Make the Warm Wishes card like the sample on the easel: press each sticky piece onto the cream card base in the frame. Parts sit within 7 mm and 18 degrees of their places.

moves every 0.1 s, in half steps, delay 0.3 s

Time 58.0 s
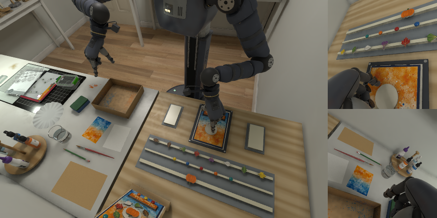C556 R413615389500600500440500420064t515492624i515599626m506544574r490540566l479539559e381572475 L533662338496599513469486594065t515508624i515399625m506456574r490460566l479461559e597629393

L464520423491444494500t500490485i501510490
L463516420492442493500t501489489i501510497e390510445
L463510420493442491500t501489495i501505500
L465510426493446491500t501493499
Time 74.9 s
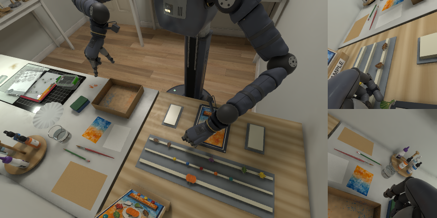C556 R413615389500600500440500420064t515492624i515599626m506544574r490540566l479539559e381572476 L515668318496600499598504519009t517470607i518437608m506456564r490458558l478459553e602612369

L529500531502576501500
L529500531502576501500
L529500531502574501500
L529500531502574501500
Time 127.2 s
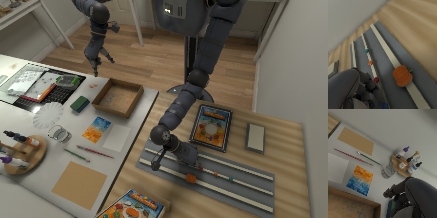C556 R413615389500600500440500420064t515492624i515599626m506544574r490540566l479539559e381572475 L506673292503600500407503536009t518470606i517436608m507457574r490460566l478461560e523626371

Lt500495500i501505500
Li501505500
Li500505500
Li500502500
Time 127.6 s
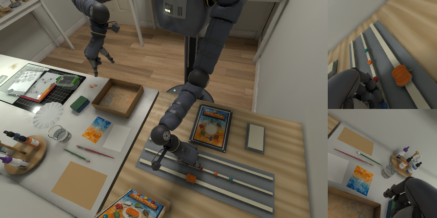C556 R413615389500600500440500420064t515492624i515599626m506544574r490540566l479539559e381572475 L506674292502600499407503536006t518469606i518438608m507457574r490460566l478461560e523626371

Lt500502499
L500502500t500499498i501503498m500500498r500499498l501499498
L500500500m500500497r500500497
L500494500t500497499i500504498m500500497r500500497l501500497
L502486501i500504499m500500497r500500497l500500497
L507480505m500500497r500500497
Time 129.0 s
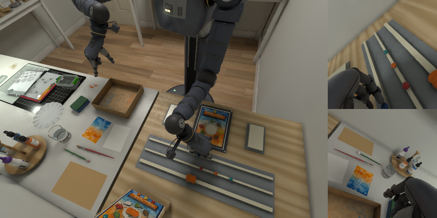C556 R413615389500600500440500420064t515492624i515599626m506544574r490540566l479539559e381572476 L519668299502600499407502536002t518466606i519442608m507456567r490459560l478460554e534634378

L569516538t500496498i501505498m500500498l500500499
L548522526r500499498
L526526515t500497498i500504498e525506519
L510522506i500503498r499500500
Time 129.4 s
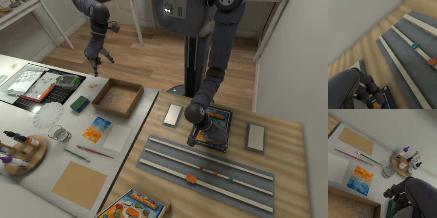C556 R413615389500600500440500420064t515492624i515599626m506544574r490540566l479539559e381572476 L539669311502600499407502536002t518466606i519443608m507456567r490458559l478460554e547641390

L502516501t500497499m500500501r500501501l501500501
L500508500r500501502
Lm500500502
hold
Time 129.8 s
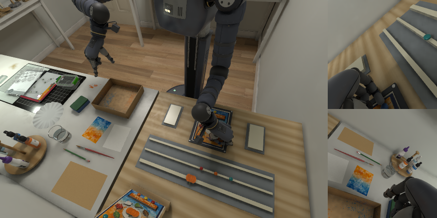C556 R413615389500600500440500420064t515492624i515599626m506544574r490540566l479539559e381572476 L545674314502600499407502536002t518466606i518443608m507456566r490458558l478460553e553643395

hold
Lt500499499i500502499
L500500500t501500500i500501500m500500499
L500498500t500502500i500498500
L500496500t500504501i500497500
L497490501501500503500t499505500i499494500
L492486503503500508500t500502500i499495500m500501504r500500502l500500502
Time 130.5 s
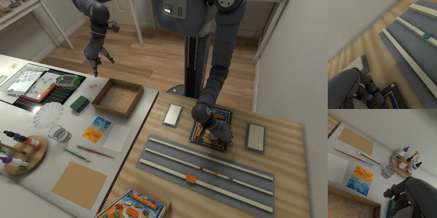C556 R413615389500600500440500420064t515492624i515599626m506544574r490540566l479539559e381572475 L545674314502600499407503536002t518466606i518443608m507456567r490459560l479460554e553643396

L481488505508500518500m500501505l500502503
L473494509509500525500m500500506
L482506508506500517500r500500502l500501503
L494516504501500507500
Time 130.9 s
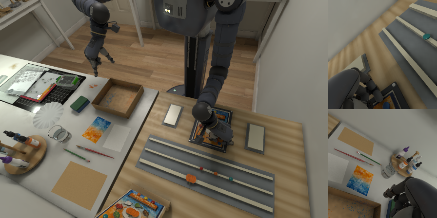C556 R413615389500600500440500420064t515492624i515599626m506544574r490540566l479539559e381572475 L543672314498600501407498536009t518471607i518437608m507457569r490459561l479460555e552643395

L502514501m499500501r500500502
L499510502502500501500i500499501r500500502
hold
Lr500501501
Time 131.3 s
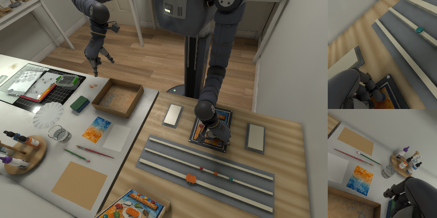C556 R413615389500600500440500420064t515492624i515599626m506544574r490540566l479539559e381572475 L540673315487599504407487535008t518470607i518437607m507456573r490459563l478461559e550643396

L499506502i499498503r500501501
L499496502i499497503
L499484497
L497478486501502498500
L496478468498506495500i500501499l501500501
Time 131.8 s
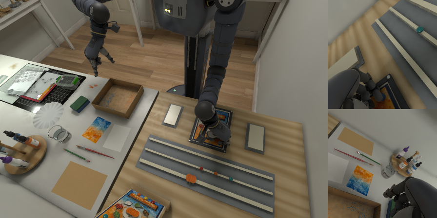C556 R413615389500600500440500420064t515492624i515599626m506544574r490540566l479539559e381572475 L540673316487599504407487535008t518470607i518437607m506456574r490460565l478461559e550643396

L490484429495512491500
L482492394494518487500
L479500375493522484500e490462408
L481510380493522486500e490458416
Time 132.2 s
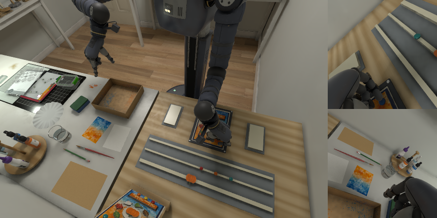C556 R413615389500600500440500420064t515492624i515599626m506544574r490540566l479539559e381572475 L539670313488599505408487536010t518470607i517434609m506456574r490460566l478461559e549642392

L489518416493514491500e490470444
L493522454493508495500
L496520483
L500516496
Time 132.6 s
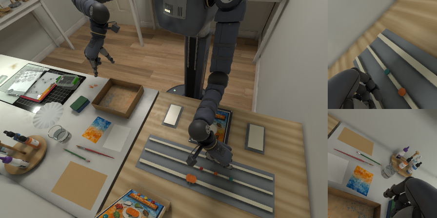C556 R413615389500600500440500420064t515492624i515599626m506544574r490540566l479539559e381572476 L535669287500600502414499551009t518470607i517435608m506456574r490460566l479461560e546634373

L500510500
hold
hold
hold
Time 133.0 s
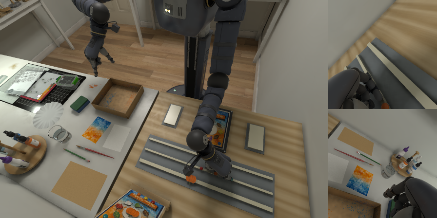C556 R413615389500600500440500420064t515492624i515599626m506544574r490540566l479539559e381572475 L535673281502600499416503554009t518470607i517435608m506456574r490460566l479461560e545632369

Lt500496500i501505500
hold
Li501505500
Lt499498500i500505500
Li500505500
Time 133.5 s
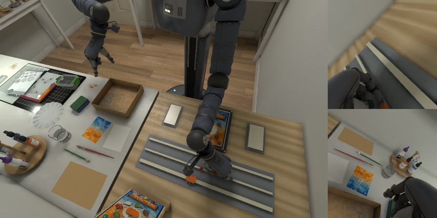C556 R413615389500600500440500420064t515492624i515599626m506544574r490540566l479539559e381572475 L535674281502600499416503554008t518469606i518436608m506456574r490460566l479461560e545632370

Lt500503500i500501500
Lt500500499i500502498r500500499l500500499
Lt501498498i501503497m500500497r500500497l500500497
hold
L499492502i501504499m500500497r500500497l501500497
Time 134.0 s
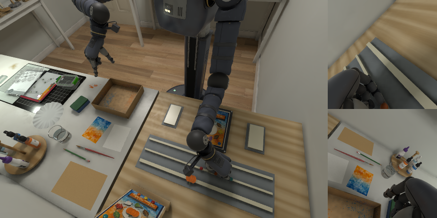C556 R413615389500600500440500420064t515492624i515599626m506544574r490540566l479539559e381572475 L535674281502600499416503554003t517467606i518442608m506457574r490460566l479461560e545632370

L499484502t500498499m500500497r500500497l501499497
L501480509m500500497
L503480525i500504498m500500497r500500497l500500498
L504482555m500500497l500499498
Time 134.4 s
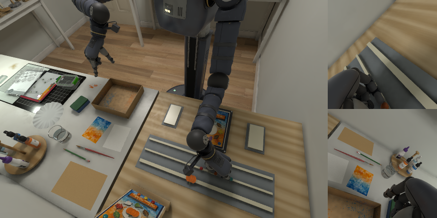C556 R413615389500600500440500420064t515492624i515599626m506544574r490540566l479539559e381572475 L535673281502600499416502554002t518466606i519442608m506456570r490460562l479461556e545632370

L505486584
L508492604m500499498r499499499l500499499
L510496614
L511498618e536526592
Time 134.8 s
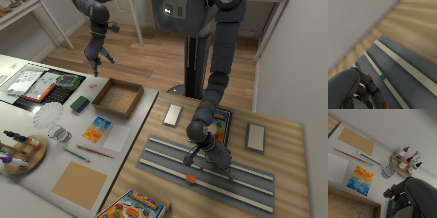C556 R413615389500600500440500420064t515492624i515599626m506544574r490540566l479539559e381572475 L535669287502600498416503554002t518466606i518442608m506456567r491460560l479460554e547635374

L508500620m500500499r500499499l500499499
L509500618
L509502618
L509502618e534500598
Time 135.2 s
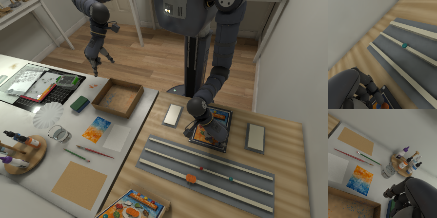C556 R413615389500600500440500420064t515492624i515599626m506544574r490540566l479539559e381572475 L537668315502600498416503554002t518466606i518442608m506455565r490459559l479459553e554642394

L509504618e537494597
L508508609e533486595
L507516595e530480587
L506522565t499498499r500499500
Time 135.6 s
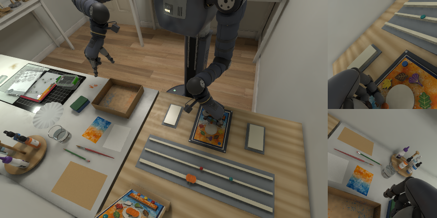C556 R413615389500600500440500420064t515492624i515599626m506544574r490540566l479539559e381572475 L539668338502600498416503554002t518466606i518442608m506456564r490459558l478458552e561644416

L503526536t499499500i501503499m500500501r500499501l500501501
L501524513m500500502r500500501l501501502
L499518502m500500503r500500502
L500508500t500499499
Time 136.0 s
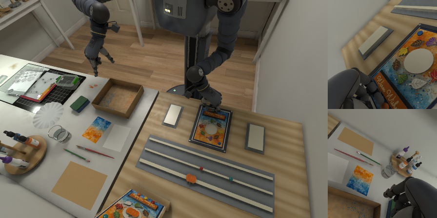C556 R413615389500600500440500420064t515492624i515599626m506544574r490540566l479539559e381572475 L540672359502600498416503554002t518466606i518442608m506456564r490458558l478458552e567640434

hold
hold
Lt500498498l500500501
Lt500498499i500502499
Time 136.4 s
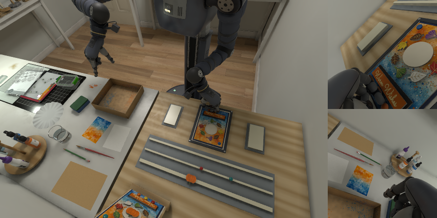C556 R413615389500600500440500420064t515492624i515599626m506544574r490540566l479539559e381572475 L540674360502600498416503554002t517467607i519443608m506456567r490458560l479459554e568640437

Lt500499500i500501500l500501500
L500500500t500501500i500499500l500500499
Lt500503501i500498500
L500498500t500504500i500496500
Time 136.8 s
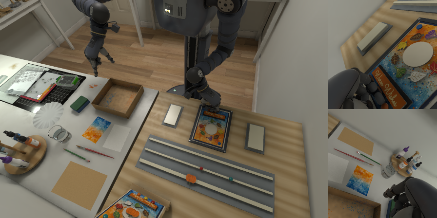C556 R413615389500600500440500420064t515492624i515599626m506544574r490540566l479539559e381572475 L540674360502600498416503554002t517466607i519443608m506456567r490458560l479459555e568640437

L497492501503500503500t500505500i500495500
L492486503506500507500t500502499i499495500m500500501r500500501l501500501
L483488510510500517500m500501504r500501503l500500502e504502491
L477494514514500523500t500499500m500501505r500502503l500500503e512502486
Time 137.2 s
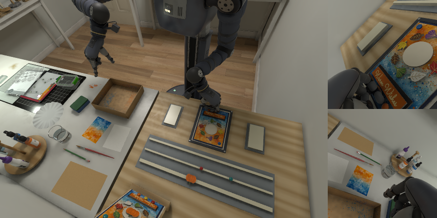C556 R413615389500600500440500420064t515492624i515599626m506544574r490540566l479539559e381572475 L540674360502600499416502554007t517470607i519440608m506456567r490458560l478459554e568640437

L486506509511500515500m500500505r500502503e508500490
L495516502m500500503r500501503e504500500
L500514500l500500502
hold
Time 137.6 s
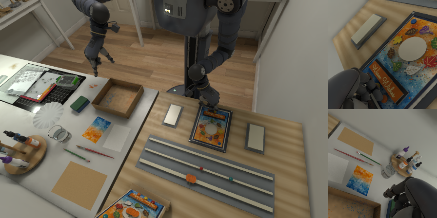C556 R413615389500600500440500420064t515492624i515599626m506544574r490540566l479539559e381572475 L536672362490599507416487553009t517471607i518436608m506457572r490460563l478460556e568640435

hold
Li499498503r500500501l501501501
L499506502
L499494502
L498482499i499497503
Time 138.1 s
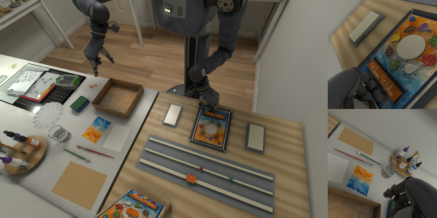C556 R413615389500600500440500420064t515492624i515599626m506544574r490540566l479539559e381572475 L536673362489599507416487553009t517471607i518437606m506457574r490460565l478460558e569640435

L497478490
L494482476500498500500i500500499
L489486448499496497500i500501499
L481490417498494495500i500501499l500500501
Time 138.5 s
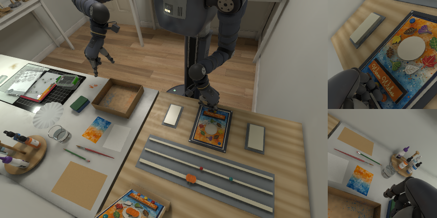C556 R413615389500600500440500420064t515492624i515599626m506544574r490540566l479539559e381572475 L536671362489599508416486553010t517471607i517435609m506457574r490460566l479461559e568640434

L479494397496492494500e455516402
L477498390496492494500e456508396
L478500388496490494500m500500501e452498399
L476500387496490494500e451490403
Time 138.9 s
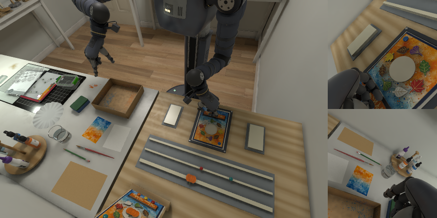C556 R413615389500600500440500420064t515492624i515599626m506544574r490540566l479539559e381572476 L533668348491599506414489550010t517471607i517435608m506457574r490460566l479461559e562643423

L476498387496492494500e453482403
L476498389496492494500e454476406
L476500387494492493500
L476504389494492493500
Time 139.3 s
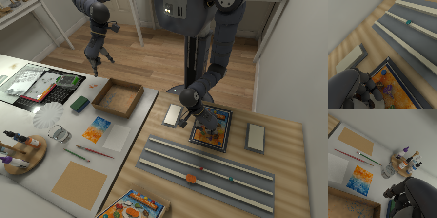C556 R413615389500600500440500420064t515492624i515599626m506544574r490540566l479539559e381572475 L528668323495600503410494544009t517471607i517435608m506457574r490460566l479460560e551643400

L477508396496492494500
L481512408498492495500
L488518439497494497500
L494522467
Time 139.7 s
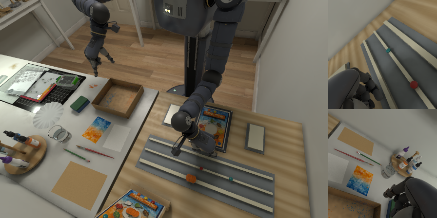C556 R413615389500600500440500420064t515492624i515599626m506544574r490540566l479539559e381572475 L523668298500600501408500539009t517471607i517435608m506457574r490460566l479460560e540636379

L498520488
L499514497
hold
hold
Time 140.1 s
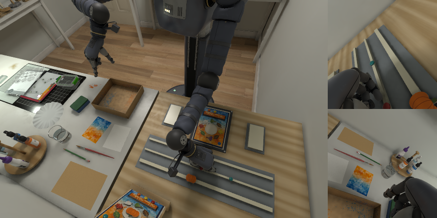C556 R413615389500600500440500420064t515492624i515599626m506544574r490540566l479539559e381572475 L520672287503600500406502535009t517471607i517435608m506457574r490460566l479461560e534628368

hold
Li500501500
Lt500495500i501505500
hold
Li501505500
Li500505500
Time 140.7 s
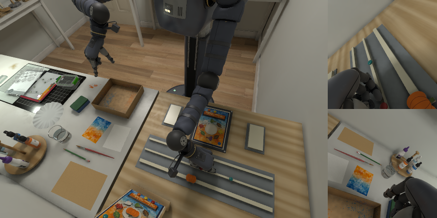C556 R413615389500600500440500420064t515492624i515599626m506544574r490540566l479539559e381572475 L520674286502600499406503535009t517470607i517435608m506457574r490460566l479460560e533628367

Li500503500
Li499500500
Lt500501499i500502499m500500499r500500499l500500499
Lt501499498i501504498m500500497r500500497l500500497
L500498500
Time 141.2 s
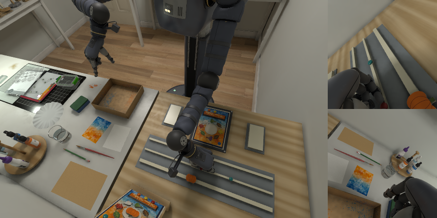C556 R413615389500600500440500420064t515492624i515599626m506544574r490540566l479539559e381572475 L520674286502600499406503535002t517466607i518441608m506457574r490460566l479460560e533628368

L500490500t501498499i501505498m500500497r500500497l501500497
L500482504t500497499m500500497r500500497l501500498
L506478513m500500497r500500497l500500498
L516480535t499498499i500502499m500500497l500500498
L532484560r499499499l500499499
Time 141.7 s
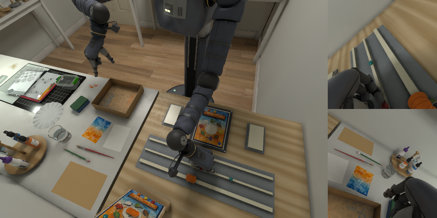C556 R413615389500600500440500420064t515492624i515599626m506544574r490540566l479539559e381572475 L520672286502600500406502535002t518466606i519442608m506457571r490460563l479460556e533628368

L545490582e551546566
L547494597r500498500e558544575
L550498602i500503499
L552500603m500499500r500499499
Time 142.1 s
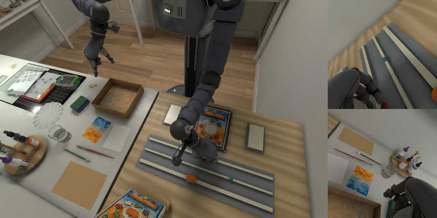C556 R413615389500600500440500420064t515492624i515599626m506544574r490540566l479539559e381572476 L524669294502600499407502535002t518466606i518442608m506457568r490460560l479460554e538633374

L552500601t501497499i501504499m500499499l500500499
L550500600t501496498i501505498m500499498r499499498
L550500602l500500498e556508591
L552502603m500500498r500499498e559500595
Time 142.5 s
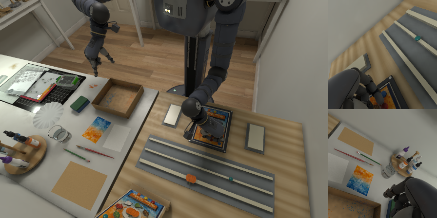C556 R413615389500600500440500420064t515492624i515599626m506544574r490540566l479539559e381572475 L536668319502600499407502536002t517466606i518442608m506456567r490459560l479459554e550642392

L549506597e555492595
L544512589e549486593
L534520570e539484576
L522526543t500496498
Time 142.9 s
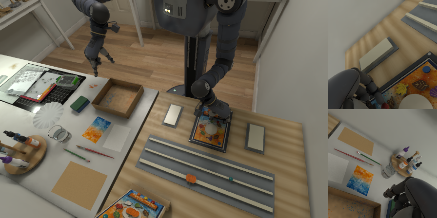C556 R413615389500600500440500420064t515492624i515599626m506544574r490540566l479539559e381572475 L547668341502600499407502536002t518466606i518443608m506456565r490458558l478459553e563644413

L510524519i501504498
L502520505t500497499i501503499m500500502r500501501l500500501
L500512500r500501502
L500504500m500500503l501500502
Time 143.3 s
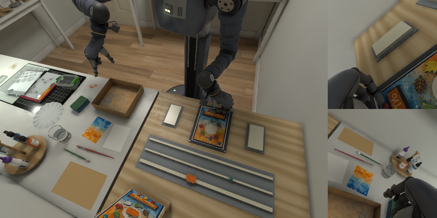C556 R413615389500600500440500420064t515492624i515599626m506544574r490540566l479539559e381572475 L554672354502600499407502535002t518466606i518443608m506456565r490458558l478459552e571641430

L500502500
hold
hold
L500500500t500498499i500502499
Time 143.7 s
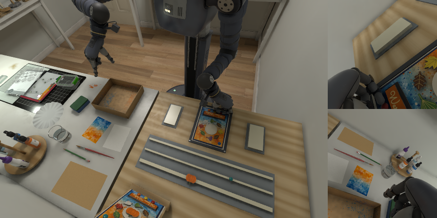C556 R413615389500600500440500420064t515492624i515599626m506544574r490540566l479539559e381572475 L554674355502600499406503535002t518466607i519443608m506456567r490459559l479459554e572640432

Lt501500500i500501500
L500498500t500502500i500498500
L500496500t500504501i500497500
L497490501501500503500t500505500i500494500
L492486503503500508500t500502500i499494500m500501503r500500502l500500502
L481488505506500517500m500501505
L475496507509500525500
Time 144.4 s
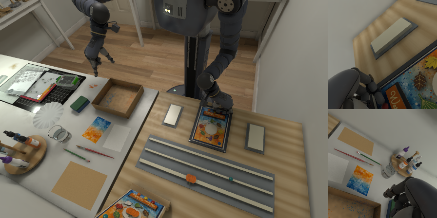C556 R413615389500600500440500420064t515492624i515599626m506544574r490540566l479539559e381572475 L554674355502600500406502535005t518468607i519441608m506456568r490459560l479459554e571640432

L483508506508500518500m500500503r500500502l500500502
L495516502m500500502
L500512500r500500502
Li499500501r500500502l500500501
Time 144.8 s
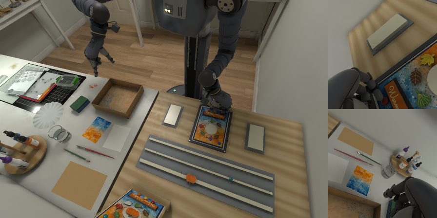C556 R413615389500600500440500420064t515492624i515599626m506544574r490540566l479539559e381572475 L551672356493600503407492535009t518470607i518436608m506457571r490459561l479459556e569641432

Ll500501501
hold
L499506502i499499502r500501501
L499494502l501500501
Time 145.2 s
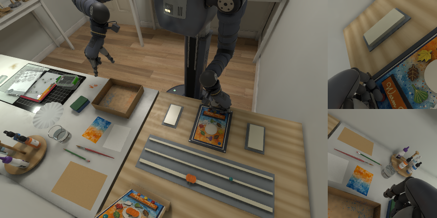C556 R413615389500600500440500420064t515492624i515599626m506544574r490540566l479539559e381572475 L549673356488599505407487535008t518470607i518436607m506457574r490459564l478459558e568641433

L498482499r500501501l501500501
L500478489e504502480
L500482474498502499500
L499486444499504497500
